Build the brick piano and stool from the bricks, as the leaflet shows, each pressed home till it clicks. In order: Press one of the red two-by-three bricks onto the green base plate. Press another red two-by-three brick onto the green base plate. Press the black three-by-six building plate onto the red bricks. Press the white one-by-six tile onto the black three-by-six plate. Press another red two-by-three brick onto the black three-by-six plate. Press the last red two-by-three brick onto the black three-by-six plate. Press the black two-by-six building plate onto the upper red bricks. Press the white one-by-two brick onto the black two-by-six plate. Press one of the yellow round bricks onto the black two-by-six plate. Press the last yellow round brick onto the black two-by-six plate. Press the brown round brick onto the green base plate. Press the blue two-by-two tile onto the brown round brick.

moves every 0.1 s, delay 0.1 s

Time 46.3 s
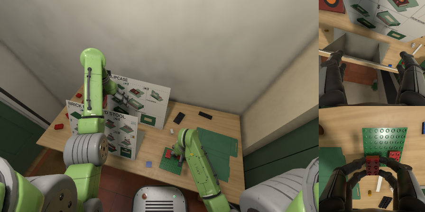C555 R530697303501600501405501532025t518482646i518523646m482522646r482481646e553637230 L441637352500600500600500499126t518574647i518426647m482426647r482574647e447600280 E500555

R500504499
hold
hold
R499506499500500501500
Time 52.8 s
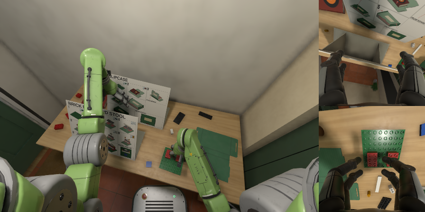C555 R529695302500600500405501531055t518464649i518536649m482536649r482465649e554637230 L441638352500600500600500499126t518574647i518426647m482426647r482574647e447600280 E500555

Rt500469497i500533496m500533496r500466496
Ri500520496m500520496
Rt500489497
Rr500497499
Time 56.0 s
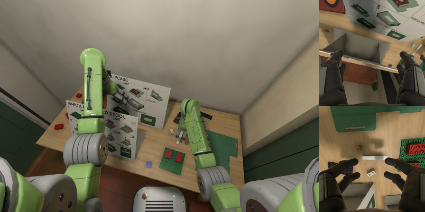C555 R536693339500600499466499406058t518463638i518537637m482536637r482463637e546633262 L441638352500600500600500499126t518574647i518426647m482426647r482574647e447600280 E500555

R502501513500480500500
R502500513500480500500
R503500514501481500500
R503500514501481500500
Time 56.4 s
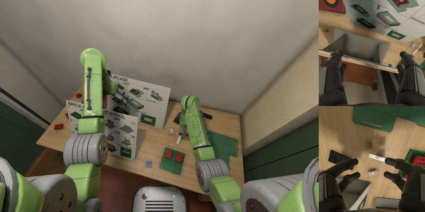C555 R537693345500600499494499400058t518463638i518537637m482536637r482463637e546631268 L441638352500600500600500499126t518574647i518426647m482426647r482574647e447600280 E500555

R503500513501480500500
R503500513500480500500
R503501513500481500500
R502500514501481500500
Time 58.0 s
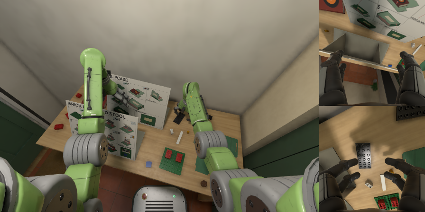C555 R541696368500600500582500443058t518463638i518537637m482536637r482463637e546621292 L441638352500600500600500499126t518574647i518426647m482426647r482574647e447600280 E500555

hold
R500500499500500500500
hold
hold
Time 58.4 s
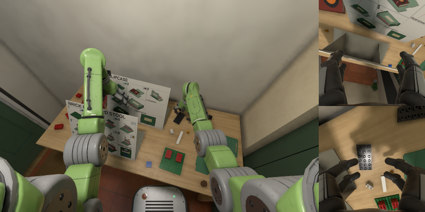C555 R541696369500600500582500443058t518463638i518537637m482536637r482463637e546621293 L441638352500600500600500499126t518574647i518426647m482426647r482574647e447600280 E500555

R500512498
R498521498501499500500
R494523501
R490518506
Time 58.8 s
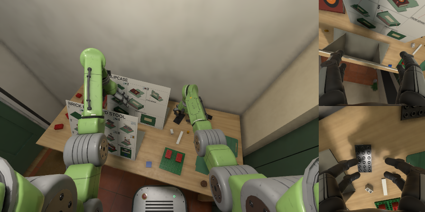C555 R540701368500600500583500444058t518463638i518537637m482536637r482463637e546621293 L441638352500600500600500499126t518574647i518426647m482426647r482574647e447600280 E500555

R488515508
R488513507
R492513504
R497513501
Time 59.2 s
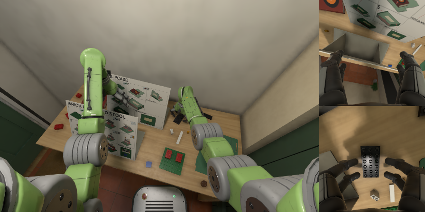C555 R536707372500600500583500444058t518463638i518537637m482536637r482463637e544619299 L441638352500600500600500499126t518574647i518426647m482426647r482574647e447600280 E500555

R500510499
R501507499
R501505499
R500504500
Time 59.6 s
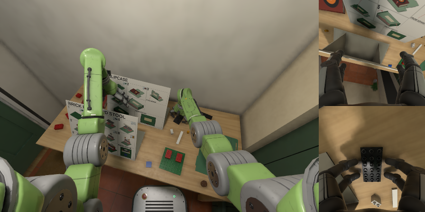C555 R536711372500600500583500444058t518463638i518537637m482536637r482463637e543619301 L441638352500600500600500499126t518574647i518426647m482426647r482574647e447600280 E500555

hold
R500501499
hold
hold
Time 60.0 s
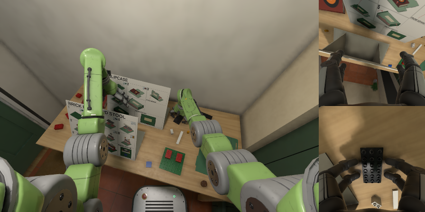C555 R536712372500600500583500444058t518463637i518537637m482536637r482463637e543619301 L441638352500600500600500499126t518574647i518426647m482426647r482574647e447600280 E500555

R500504499500501500500t500502497i500497496m500498496r500503496
R500507499t500506493i500495493m500495493r500505493
R500508498m500495494
R501506498i500496497m500495497r500504497
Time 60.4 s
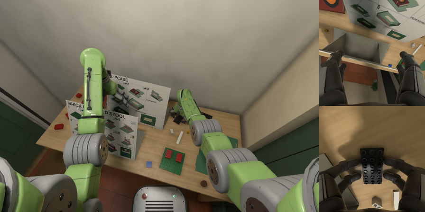C555 R535713372500600501582500443050t518467633i518533632m482533632r482467632e543618302 L441638352500600500600500499126t518574647i518426647m482426647r482574647e447600280 E500555

Ri500496499m500496499r500504499
Ri500495500m500495500r500505500
R500503499t500502500i500495500m500498500r500501500
Rt500503500i500501500m500501500
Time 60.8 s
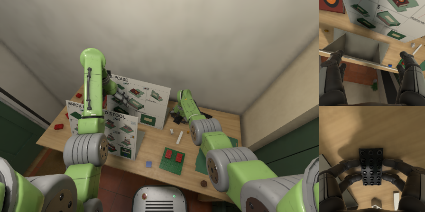C555 R536714372500600500582500443045t518468631i518529631m482529630r482470631e543618303 L441638352500600500600500499126t518574647i518426647m482426647r482574647e447600280 E500555

Rt500500501i500498500m500498500r500502500
R500502499t500501500i500495498m500494498r500506498
R500500499t500502500i500493498m500493498r500506498
R500497499
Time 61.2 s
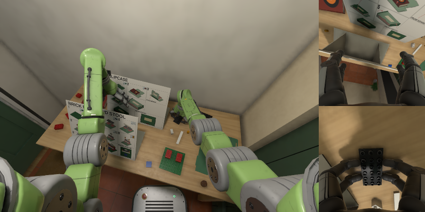C555 R536714372500600500582500443044t518469631i518529630m482529630r482470630e543618303 L441638352500600500600500499126t518574647i518426647m482426647r482574647e447600280 E500555

R500494499i500495499m500495499
R500493498
R501491499r500505499
R503490498
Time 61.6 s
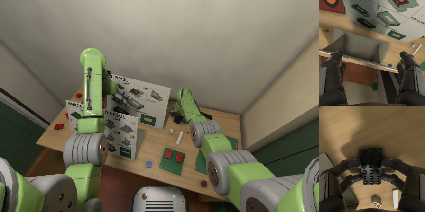C555 R536711372500600500582500443041t518470631i518527630m482527630r482471630e543619301 L441638352500600500600500499126t518574647i518426647m482426647r482574647e447600280 E500555

R506490495
R509489493t500502499
R511488491
R511487492
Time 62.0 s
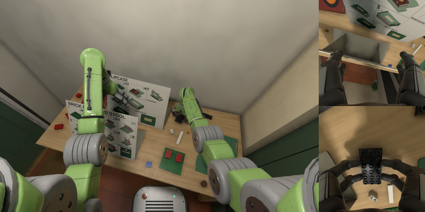C555 R538707370500600501582501443041t518470631i518527630m482527630r482471630e544621297 L441638352500600500600500499126t518574647i518426647m482426647r482574647e447600280 E500555

R507492494
hold
hold
R500501499
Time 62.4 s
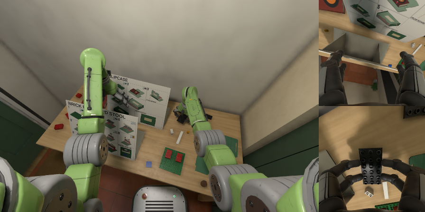C555 R541704368500600501582500443041t518470631i518527630m482527630r482471630e546622293 L441638352500600500600500499126t518574647i518426647m482426647r482574647e447600280 E500555

R500499499
R500491499
R500480498500501500500
R500470496500507500500
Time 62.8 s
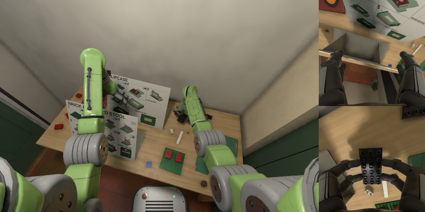C555 R541701368500600500582500443041t518470631i518527630m482527630r482471630e546622293 L441638352500600500600500499126t518574647i518426647m482426647r482574647e447600280 E500555

R499466492499514500500
R497468482499518500500
R495473472499519500500
R494481464499519500500t500502499
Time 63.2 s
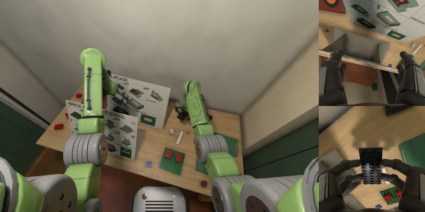C555 R540688363500600501570501428041t518470631i518527630m482527630r482471630e546622288 L441638352500600499600500499126t518574647i518426647m482426647r482574647e447600280 E500555

R493488461499520500500
R493494458499520500500m500497500
R493497458499519500500
R493499458499519500500
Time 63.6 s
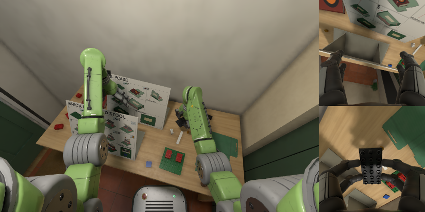C555 R537683348500600501547501412041t518470631i518527630m482527630r482471630e546626273 L441638352500600500600500499126t518574647i518426647m482426647r482574647e447600280 E500555

R492500459499519500500
R493501462499518500500m500496499
R494501466498515500500
R497501479499509500500
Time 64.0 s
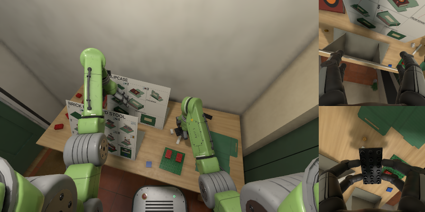C555 R534682332500600501523501403041t518470631i518527630m482528631r482472630e547630258 L441638352500600500600500499126t518574647i518426647m482426647r482574647e447600280 E500555

hold
hold
R500501500499500500500i500497499
hold
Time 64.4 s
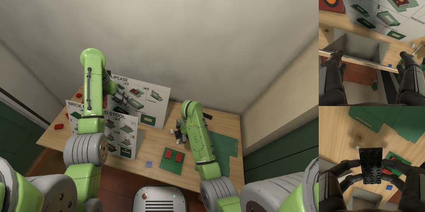C555 R534682328500600500518500402041t518470631i518527630m482528631r482472630e547630253 L441638352500600500600500499126t518574647i518426647m482426647r482574647e447600280 E500555

hold
hold
hold
B500503497
B499511487
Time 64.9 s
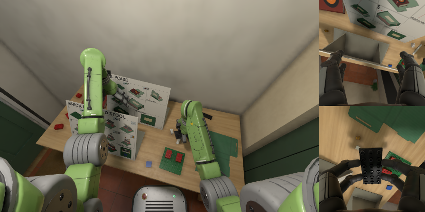C555 R534682329500600500518500402041t518470631i518527630m482528631r482472630e547630254 L441638352500600500600500499126t518574647i518426647m482426647r482574647e447600280 E500555

B497522473
B496534459
B496544447
B496552436
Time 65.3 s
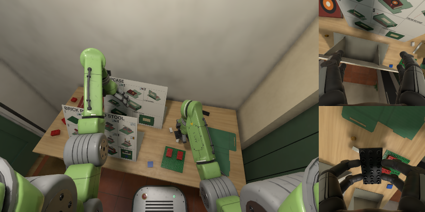C555 R533682328500600500518500402041t518470631i518527630m482528631r482472630e547630255 L441637352500600500600500499126t518574647i518426647m482426647r482574647e447600279 E500555

B495557429
B495560425
B496561425
B496559428
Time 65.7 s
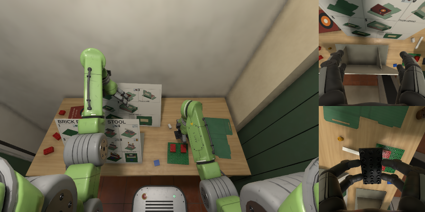C555 R534682329500600500518500402041t518470631i518527630m482528631r482472630e549630256 L441638353500600500600500499126t518574647i518426647m482426647r482574647e449600279 E500555

Rr500504499 B496554433
B496547441
B496538452
B497528466
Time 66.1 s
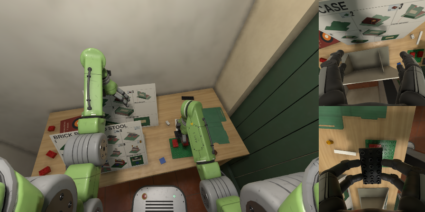C555 R534682329500600500518500402041t518470631i518527630m482528631r482471630e550630255 L442638353500600500600500499126t518574647i518426647m482426647r482574647e449600280 E500555

B498516481
hold
hold
hold
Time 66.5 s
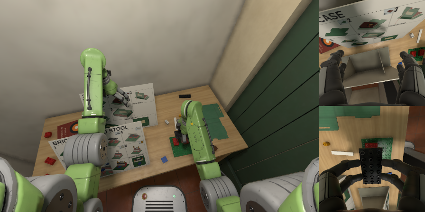C555 R534682329500600500518500402041t518470631i518527630m482528631r482471630e548630253 L442638352500600500600500499126t518574647i518426647m482426647r482574647e448600280 E500555

hold
hold
hold
hold
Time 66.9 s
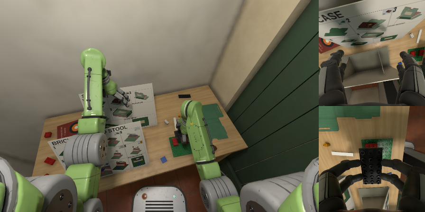C555 R534682329500600500518500402041t518470631i518527630m482528631r482471630e547630254 L441638352500600500600500499126t518574647i518426647m482426647r482574647e447600280 E500555

hold
hold
R500512499
R499523498501500499500
